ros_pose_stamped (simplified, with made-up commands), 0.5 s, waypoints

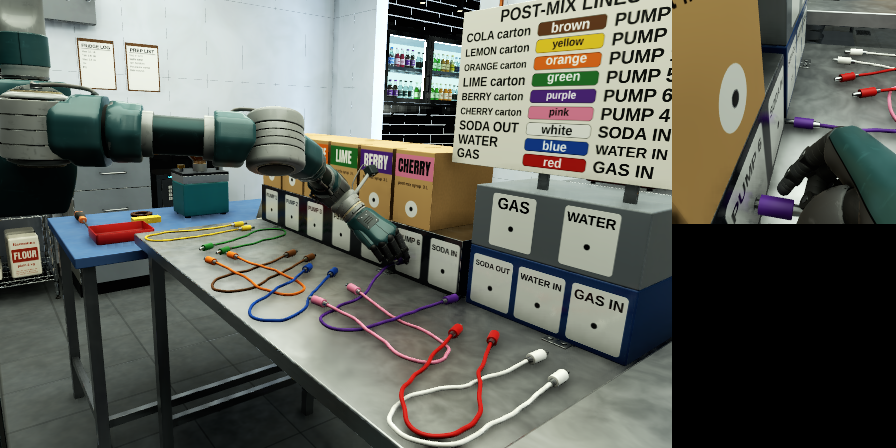R 739 -174 877, 59 -2 -81, -4 -100 0, 14, tips 15 26 124, 15 69 125, 6 42 73, -10 41 65, -22 40 58. Base. Camera 56 -993 1195, 51 83 -23, 85 -52 3
pose: {position: {x: 0.7385, y: -0.1736, z: 0.8767}, orientation: {x: 0.951, y: -0.018, z: 0.308, w: 0.007}}
gripper: {position: 0.0141}
thumb: {thumb_x: 0.0145, thumb_y: 0.0263, thumb_z: 0.1242}
index: {index_x: 0.0148, index_y: 0.0686, index_z: 0.1252}
middle: {middle_x: 0.0060, middle_y: 0.0422, middle_z: 0.0726}
ring: {ring_x: -0.0099, ring_y: 0.0407, ring_z: 0.0648}
little: {little_x: -0.0220, little_y: 0.0397, little_z: 0.0577}
base: {forward: 0.0000, left: 0.0000, turn_left: 0.000}

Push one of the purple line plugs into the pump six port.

pose: {position: {x: 0.7347, y: -0.1772, z: 0.8716}, orientation: {x: 0.944, y: 0.024, z: 0.330, w: -0.005}}
thumb: {thumb_x: 0.0145, thumb_y: 0.0260, thumb_z: 0.1242}
index: {index_x: 0.0146, index_y: 0.0682, index_z: 0.1252}
middle: {middle_x: 0.0060, middle_y: 0.0432, middle_z: 0.0736}
ring: {ring_x: -0.0099, ring_y: 0.0398, ring_z: 0.0659}
little: {little_x: -0.0208, little_y: 0.0387, little_z: 0.0598}
base: {forward: 0.0001, left: 0.0000, turn_left: 0.000}
